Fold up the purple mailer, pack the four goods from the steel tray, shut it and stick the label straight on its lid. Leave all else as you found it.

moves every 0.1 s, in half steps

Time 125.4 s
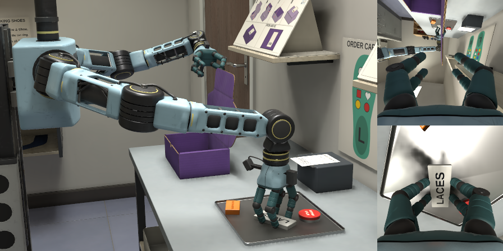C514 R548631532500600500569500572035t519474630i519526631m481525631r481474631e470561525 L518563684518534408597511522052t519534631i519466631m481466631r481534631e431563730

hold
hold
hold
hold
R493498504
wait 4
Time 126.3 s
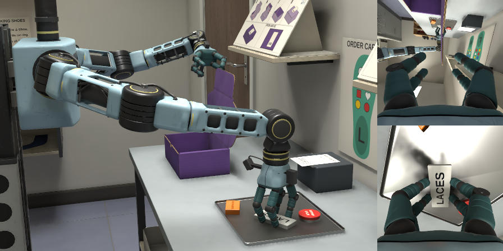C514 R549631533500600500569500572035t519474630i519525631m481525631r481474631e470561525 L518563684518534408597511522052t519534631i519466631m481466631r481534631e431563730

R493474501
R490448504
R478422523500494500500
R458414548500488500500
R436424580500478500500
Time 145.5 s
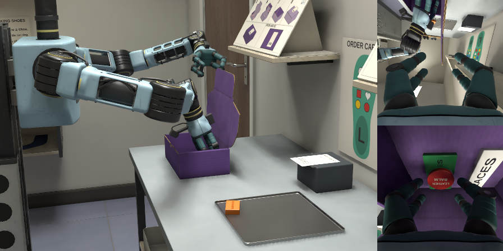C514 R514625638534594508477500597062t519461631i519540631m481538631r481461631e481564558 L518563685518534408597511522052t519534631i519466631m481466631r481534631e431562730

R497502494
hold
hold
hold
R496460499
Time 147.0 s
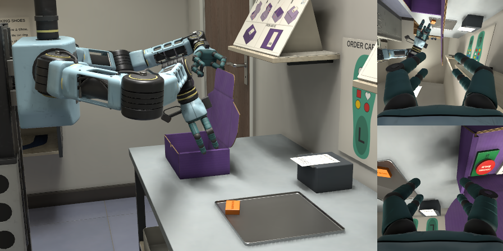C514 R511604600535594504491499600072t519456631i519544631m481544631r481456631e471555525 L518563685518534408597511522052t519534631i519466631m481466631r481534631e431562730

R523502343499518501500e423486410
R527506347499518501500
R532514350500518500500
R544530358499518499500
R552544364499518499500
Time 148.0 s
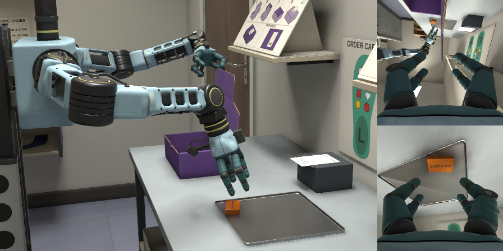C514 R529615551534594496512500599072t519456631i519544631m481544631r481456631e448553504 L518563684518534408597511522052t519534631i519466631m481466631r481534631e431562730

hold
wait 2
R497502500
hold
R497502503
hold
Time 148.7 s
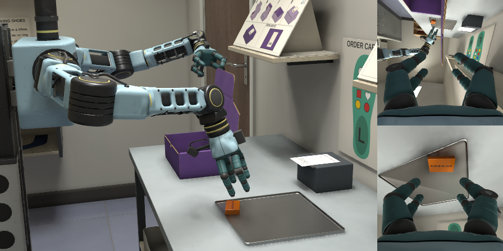C514 R529615551535594496512500599072t519456631i519544631m481544631r481456631e448553504 L518563684518534408597511522052t519534631i519466631m481466631r481534631e431562730

hold
hold
hold
R496526501500498500500
R496552504
R496566504
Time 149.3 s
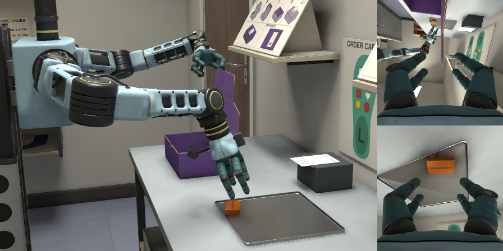C514 R529619551535594496511500599072t519456631i519544631m481544631r481456631e448553505 L518563684518534408597511522052t519534631i519466631m481466631r481534631e431562730

R496562504500498500500
R497550503
R494540500
R496526499
hold
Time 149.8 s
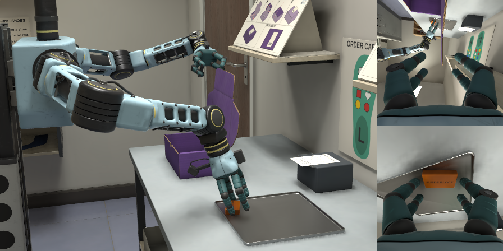C514 R529629552534594496510500599072t519456631i519544631m481544631r481456631e450556506 L518563684518534408597511522052t519534631i519466631m481466631r481534631e431562730

R497506500
Rt500506500i500495500m500494500r500506500
Rt500512500i500489500m500488500r500512500
Rt500512500m500488500r500512500
Rt500505500i500489500m500495500r500505500
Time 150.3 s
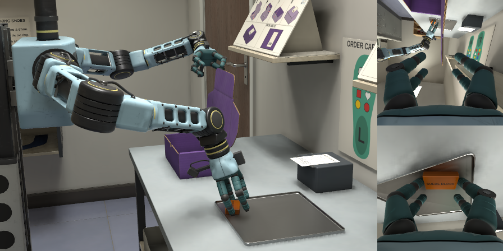C514 R529629552534594497510500599057t519465631i519538632m481535631r481465631e450556506 L518563685518534408597511522052t519534631i519466631m481466631r481534631e431562730

R497502500t500499500i500501500m500495500r500505500
Rt500503499i500496499
Rt500508499i500491499m500491499r500509499
Rt500511498i500485498m500488497r500512497
Rm500490498
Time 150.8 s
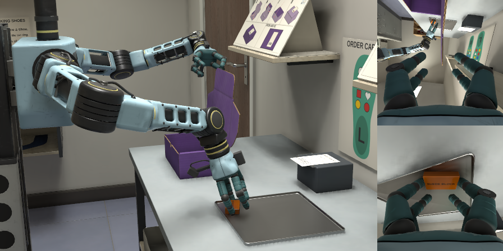C514 R529629552534594497510500599055t519467631i519538631m481524630r481477630e450556506 L518563685518534408597511522052t519534631i519466631m481466631r481534631e431562730

Rt500511499i500482498m500491498r500509498
Ri500483498m500495499r500505499
hold
hold
R497476500t500509499i500485498m500502501r500498501
R494450503500498500500t500508499i500486498m500503501r500497501
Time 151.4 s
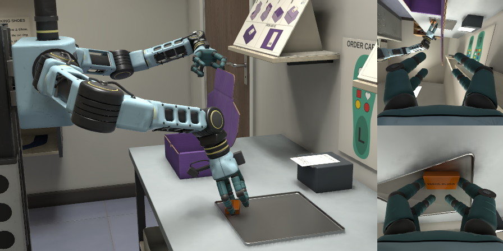C514 R529629552534594496510500599055t519467631i519538631m481518629r481482628e450556506 L518563685518534408597511522052t519534631i519466631m481466631r481534631e431562730

R485418521500486500500t500507499i500489499m500505501r500495501
R471404547500472500500
R454404578500452500500t500508499i500486499m500501500r500499500e514480506
R442416605500436500500t500510499i500483498m500497500r500503500
R438432624500424500500t500510498m500496499r500504499
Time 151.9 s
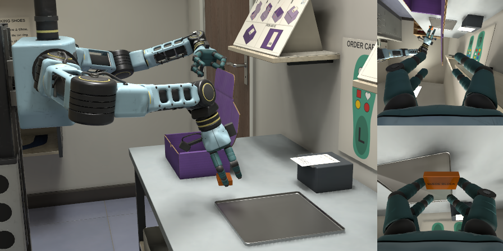C514 R523611562535594504489500599055t519467631i519538631m481521629r481479629e448552504 L518563684518534408597511522052t519534631i519466631m481466631r481534631e431562730

R441448635500420500500t500511498i500482497
R449468646500420500500i500483498
R456484653500420500500t500509499i500484498m500501500r500499500
R462496659500418500500
R466500660500418500500t500508499i500486498m500502501r500498501
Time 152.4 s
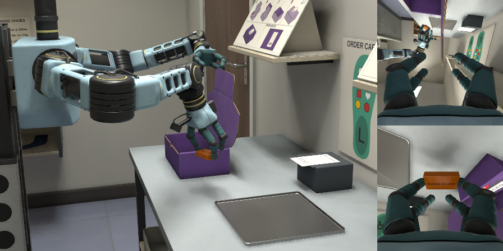C514 R513605591528594520439501579055t519467631i519538631m481519629r481481629e458553512 L518563684518534408597511522052t519534631i519466631m481466631r481534631e431562730

R468500662500420500500e597514604
R468502659501422501500
R472504646500428500500t500509499
R474506632500434500500
R477510620501438499500
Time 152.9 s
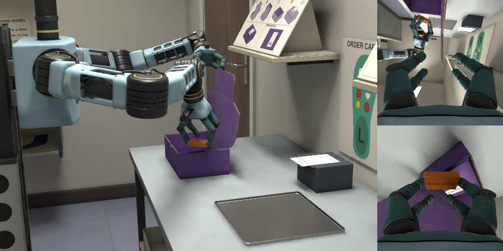C514 R507605622513594531407501537055t519467631i519538631m481520629r481480629e474555531 L518563685518534408597511522052t519534631i519466631m481466631r481534631e431562730

R479512616503442500500
R480512615503442500500
R480512615500444500500
R480512615500444500500
R481516613500446500500
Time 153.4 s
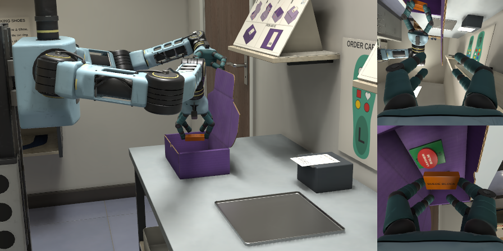C514 R503607645499594533400500498055t519467631i519538631m481520629r481480629e482557552 L518563685518534408597511522052t519534631i519466631m481466631r481534631e431562730

R485536598501458499500
R489560576501470499500
R493578547
R496584524
R499572507
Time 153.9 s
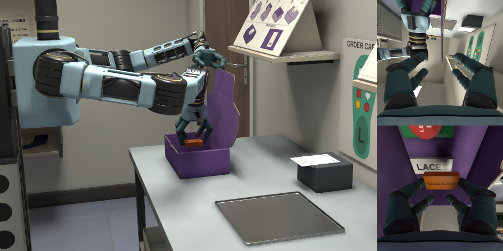C514 R501618661492594532403500477055t519467631i519538631m481520629r481480629e482562568 L518563685518534408597511522052t519534631i519466631m481466631r481534631e431562730

R499556499t500506499i500490499
R497532497t500502500i500497500
Rt500499500i500501500m500501500r500499500
Rt500497500i500503500m500504500r500496500
Rt500495500i500505500m500506500r500494500
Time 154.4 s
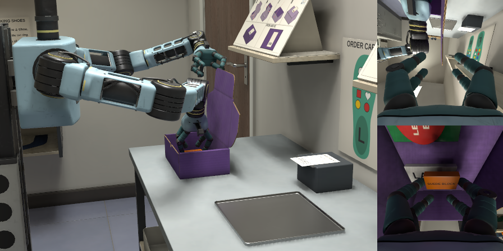C514 R501625661493594533403500477059t519465631i519540631m481521630r481479629e481565569 L518563685518534408597511522052t519534631i519466631m481466631r481534631e431562730

Rt500489500i500511500m500519501r500481501
Rt500494500i500507500m500518501r500482501
Ri500501500m500514501r500486501
Ri500495500
hold
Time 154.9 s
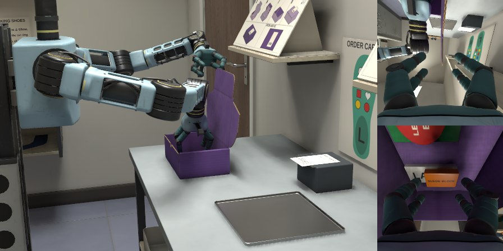C514 R501625661493594533403500477072t519458631i519546631m481540631r481460631e481565569 L518563685518534408597511522052t519534631i519466631m481466631r481534631e431562730

Rm500502500r500498500
hold
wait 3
R497500494
hold
hold
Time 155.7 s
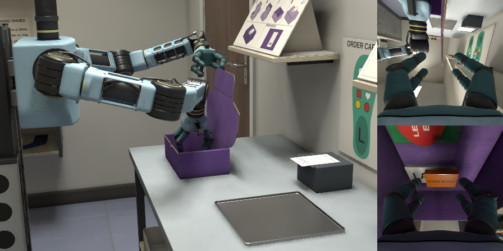C514 R501625661493594533403500477069t519458631i519543631m481542631r481458631e481565568 L518563685518534408597511522052t519534631i519466631m481466631r481534631e431562730

hold
hold
R497464497 L496502493t500498500i500504499m500504499r500496499
R496430496 L500504489t500493500i500510499m500510499r500489499
R493400496 L500506486500500503500t500499500i500502500m500502500r500498500
R486394492m500499500r500502500 L501506484t500494499i500508499m500508499r500492499
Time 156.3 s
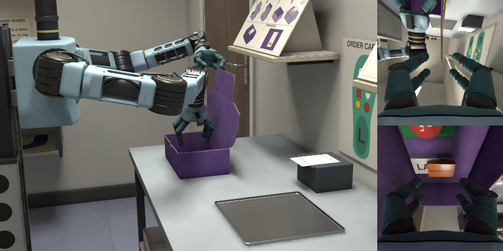C514 R501614660493594533403501477069t519458631i519543631m481542631r481458631e482562567 L519564684517534408597511522043t519531631i519472630m481472631r481528631e431562730

R480398478501500501500t500504500i500494500m500493500r500507500 L501506484500498503500t500497501i500501501m500502501r500499501
R480406458506500503500i500496500m500497500r500503500 L501506484t500495500i500507499m500507499r500493499
R491420421510500507500t500505500i500493500m500493500r500507500 Lt500499501i500499501m500499501r500501501
R509434385514500508500t500504500i500496500m500497500r500502500
R521450358517500511500t500505499i500493499m500492499r500508499
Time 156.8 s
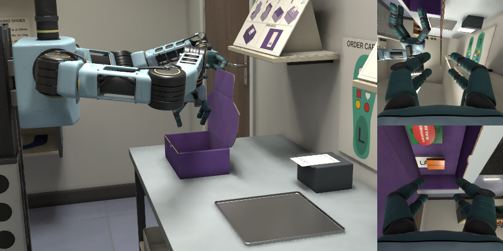C514 R500597648491592538403499478057t519464631i519536631m481536631r481464631e482556555 L520565682518534408597512523036t519527631i519474631m481474631r481526631e432563729

R528464346519500513500t500504500i500496500m500497500r500503500 Lr500501500
R531474340520500514500t500505499i500493499m500493499r500507499
R531480340520500514500t500504500i500496500m500497500r500502500 L496502496t500498500i500501500m500501500r500498500
R532484338520500514500t500504500i500493499m500493500r500507500e442500399 L496504490t500495498i500507498m500507498r500493498
R532484341519502513500t500504501i500497501m500497501r500503501e445500419 L498508482t500495500i500505500m500505500r500495500
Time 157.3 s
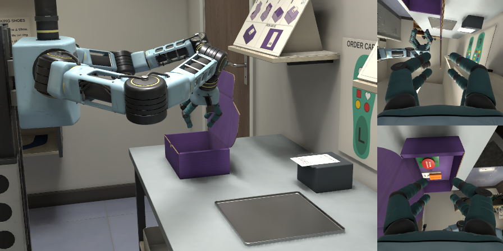C514 R507591617483585550403494477042t519470631i519528631m481528631r481472630e472557528 L520565681518534408597512523031t519524631i519477630m481477631r481523631e432563729

R538484350519502513500t500503500i500495500m500496500r500504500e454496438 L498510473t500495499i500506499m500507499r500494499
R550480369517502511500t500508499i500488498m500489498r500511498 L501510470t500497501i500503501m500503501r500497501
R577470421513500510500t500502500i500497500m500497500r500503500 L501510470t500498499i500504499m500504499r500496499
R606460475510500507500t500506499i500491498m500491498r500509498 L500510472t500493498i500511497m500510497r500489497
R626452520507500504500t500501500i500499500m500499500r500501500 L501512473t500498500i500502500m500502500r500498500
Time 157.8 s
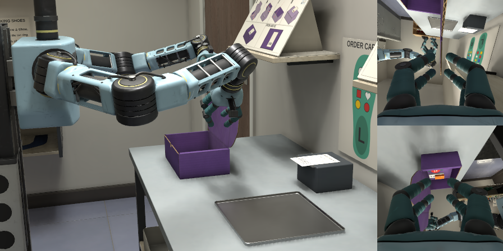C514 R522585599477577559403489477026t519477630i519519630m481519630r481480630e468556521 L521567675518534408597512523015t519517630i519485629m481485629r481514629e434564728

R626452537506500503500t500507499i500490498m500491498r500509498 L500512475t500495499i500507498m500507498r500493498
R588464533t500501500i500499500m500499500r500500501 Lt500498502i500501502m500501502r500499502
R544480521t500505499i500493498m500493498r500507498 L494504489t500498501
Rt500498501i500507502m500506502r500494502 Lt500497501i500501502m500501502r500499502
Ri500507502 Lt500495500i500503501m500504501r500496501
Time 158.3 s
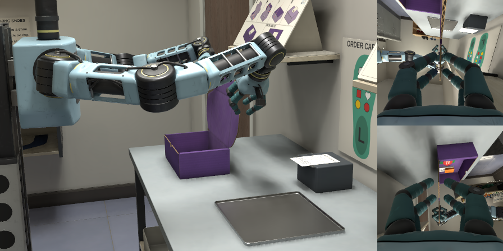C514 R536579604476576560404488477020t519480630i519517630m481517630r481483630e478552538 L522568673518534408597512523009t519513631i519488631m481488631r481512631e434565727

R496502499t500497501 Lt500495500i500505500m500505500r500495500
Lt500495500i500505500m500505500r500494500
Lt500495500i500505500m500506500r500495500
R494502500500500500500 Lm500502500r500498500
Lt500495497i500509495m500510495r500490495
Lt500490494i500517490m500518490r500482490
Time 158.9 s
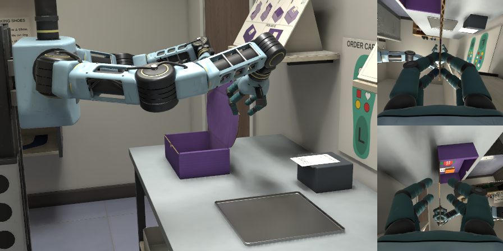C514 R536579604476576560403488477027t519478631i519522631m481521631r481478631e478552538 L522568673518534408597512523000t519507631i519493631m481492632r481507631e434565727

Lt500486492i500522487m500523486r500477486
Lt500487493i500521488m500522487r500478487
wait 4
R493500501
hold
hold
L486500497505500477500
L479502496509500453500
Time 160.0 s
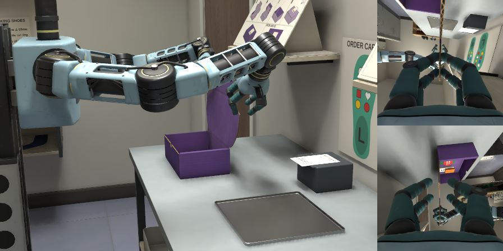C514 R537579604476576560403488477027t519478631i519522631m481522631r481478631e478552538 L522568672518534408597510523000t519507630i519493631m481493631r481506631e434565727

L469504495515500433500
L467506496518500425500
L469510495518500422500
L472514495518500422500
L473518496518500422500t500489495m500519489
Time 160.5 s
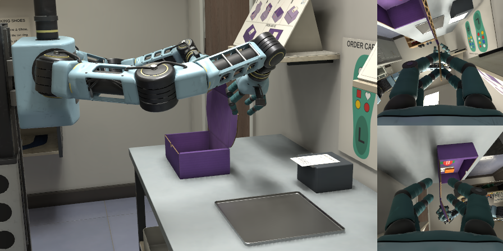C514 R536579604476576560403488477027t519478631i519522631m481522631r481478631e478552538 L517569671535531412590462522000t519506630i519492631m481495630r481508631e422571734

L473520496518500422500
L476524496518500422500
L477526497518500422500
L480528497519500423500
L483530497519500423500
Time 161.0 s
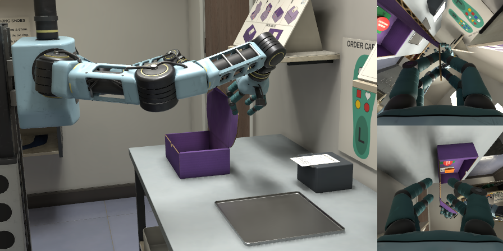C514 R536579604476576560403488477027t519478631i519522631m481522631r481478631e478552539 L513572670548520415558419514000t519506630i519493631m481495630r481508631e411579736

L484532499519500423500
L487534499518500422500
L490534499518500422500
L494534500518498422500
R494502500 L497536500518498422500
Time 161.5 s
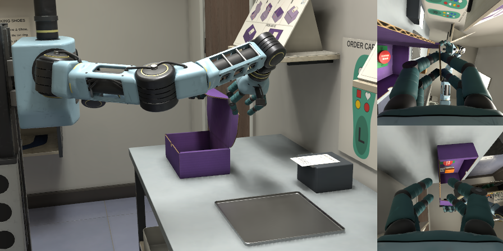C514 R536579604476576560403488477027t519478631i519522631m481522631r481478631e478552539 L511577670554503416509400502000t519506630i519493631m481494630r481508631e405591731

L499534501516498426500
L499526501512500448500
L499516501507500470500
hold
hold
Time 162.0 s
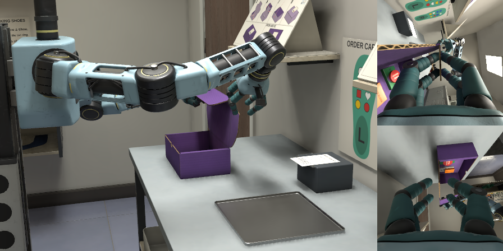C514 R536579604476576560403488477027t519478631i519522631m481522631r481478631e478552539 L511580670554491416475403494000t519506630i519493630m481494630r481508631e404599723

hold
hold
L496496501495500523500m500518490r500476486
L494486500489500548500
L494478500485500567500
L497474500485500575500t500491496i500516492m500514493r500482491
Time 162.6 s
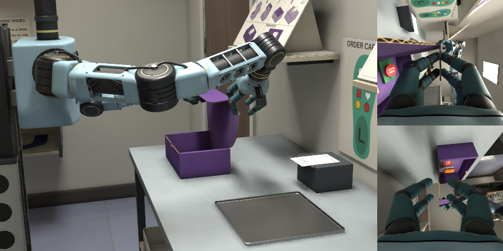C514 R536579605476576560403488477027t519478631i519522631m481522631r481478631e478552539 L511579670555498416494400499000t519507630i519493630m481494631r481507631e404595727

L499472501484498577500t500497499i500505498m500505498r500494498
L503472503484498577500t500501500i500499500m500499500r500501500
L504476504485498569500t500503500i500497500m500497500r500503500
L506480503486500562500t500500499i500500499m500500499r500500499
L503482506488500552500t500501500i500498500m500499500r500501500
